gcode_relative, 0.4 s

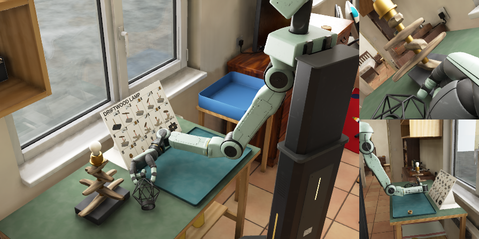R 322 485 69, -89 34 -31, 36 93 0, 33, tips 20 20 149, 20 91 150, 8 53 90, -13 48 80. Base. Camera -890 1048 1196, 72 -44 -53, -53 -85 0

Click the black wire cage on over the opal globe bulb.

G91 G1 X0.0 Y0.0 Z0.0 A0.0 B0.0 C0.0 S12.5
M100 (thumb) -0.3 11.1 -2.0
M100 (index) 1.0 -11.0 -1.7
M100 (middle) 0.8 -1.0 -4.2
M100 (ring) 0.0 0.0 -4.3
